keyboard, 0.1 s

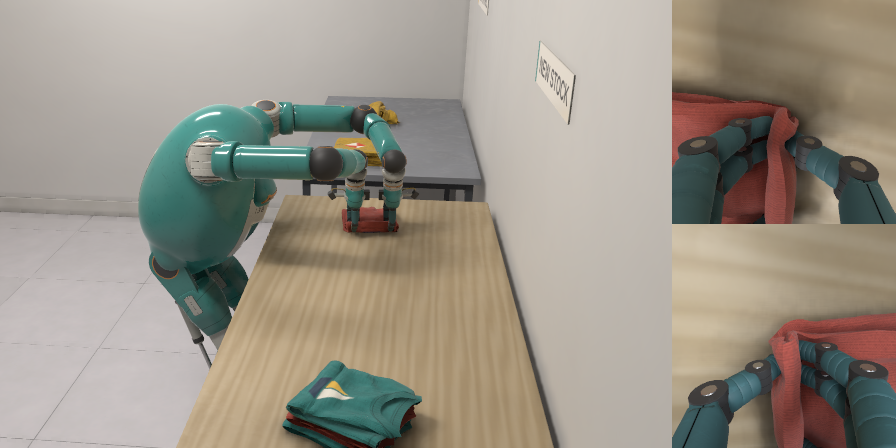R 63 925 2166, 0 98 17, -4 -17 98, 4, tips 0 -7 144, 12 15 146, -12 15 146. L 179 925 2172, 0 98 19, 4 19 -98, 5, tips 0 6 144, 12 -16 146, -12 -15 147. Base. Camera 945, 0 39 92, 100 -1 0

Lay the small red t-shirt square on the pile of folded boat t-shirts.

R> r3 w1 x4 L> r3 w1 x5
